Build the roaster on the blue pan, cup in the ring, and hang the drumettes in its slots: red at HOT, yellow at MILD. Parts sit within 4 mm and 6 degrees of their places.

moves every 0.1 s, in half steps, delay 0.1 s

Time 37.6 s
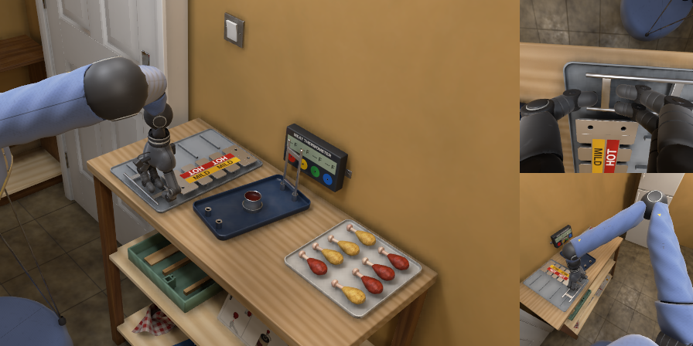C535 R447770603500600500433500574026t500475658i515524660m485524660e440633507

R496508502
R496508502
R498510503498500499500
R499498502500500500500
R499496502500500500500t500499501i500500501
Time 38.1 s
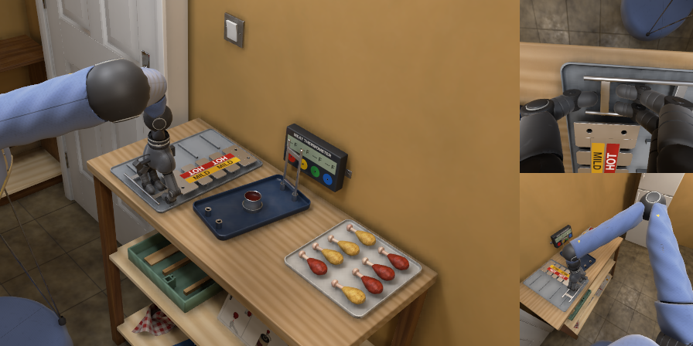C535 R446771603500600500433500574026t500475658i515523659m485523659e441634508

hold
hold
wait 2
Rt500504500i500496500m500496500
Rt500505500i500495500
R499500502i500495500m500495500
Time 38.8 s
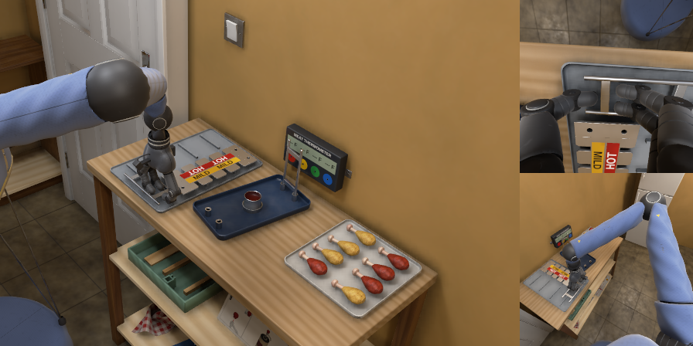C535 R447771603500600500433500574023t500476658i515522660m485522660e441634508

Rt500503500i500495500m500495500
Rt500503500i500495500
Ri500495500m500495500
Rt500503500i500495500m500495500
R496500502t500498500i500499500
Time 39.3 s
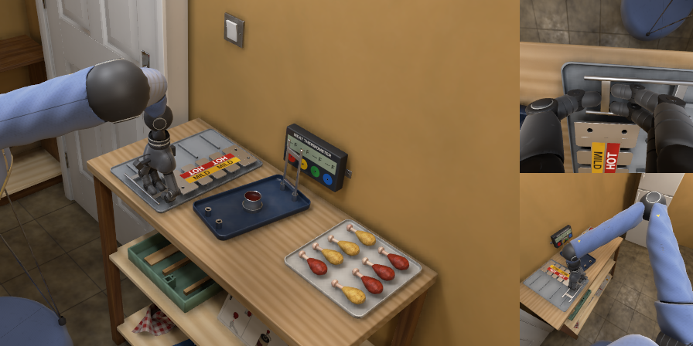C535 R447771603500600500433500574012t500481658i515515660m485516660e441634508

Rt500501499i500499499m500499499
Rt500506497i500496498m500497498
Rt500511495i500493496m500494496
Rt500511494i500492496m500493496
Rt500511495i500490496m500491496
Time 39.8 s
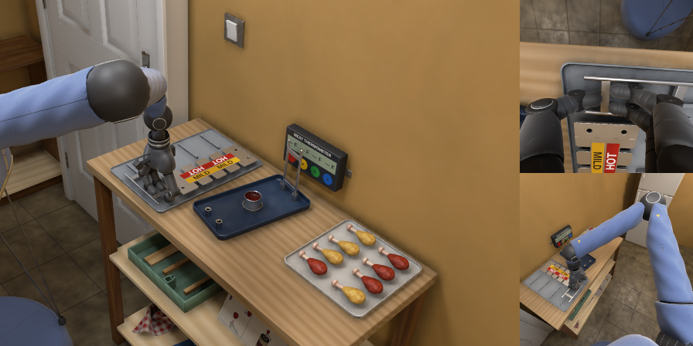C535 R447772603500600500433500574008t500483657i515514659m485514659e441634508

hold
hold
R499500502
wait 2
R499496502
R499494502
R499488502498498499500
R498480503495498496500
